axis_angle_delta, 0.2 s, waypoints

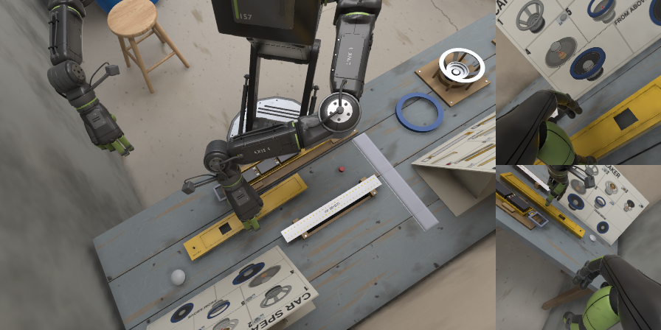R 461 -333 156, -1 0 -100, 71 70 0, 42, tips 15 18 124, 23 75 125, 6 75 125, -10 41 66, -21 39 60. L 568 47 62, 0 2 -100, -70 -72 -2, 67, tips 15 -6 124, 24 -88 126, 7 -88 126, -10 -40 66, -22 -39 59. Base. Camera 743 180 951, -34 -17 -93, -25 96 -8

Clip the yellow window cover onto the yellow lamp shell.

right position: 0.0 0.0 0.0; rotation: 0.29 -0.95 0.06 0.8; thumb: 0.0 0.0 0.0; index: 0.0 0.0 0.0; ring: 0.0 0.0 0.0; little: 0.0 0.0 0.0
left position: 0.4 -0.7 -0.2; rotation: -0.92 0.39 -0.09 0.6; gripper: 6.7; thumb: 0.0 0.0 0.0; index: 0.0 0.0 0.0; middle: 0.0 0.0 0.0; ring: 0.0 0.0 0.0; little: 0.0 0.0 0.0
base: 0.0 0.0 0.0
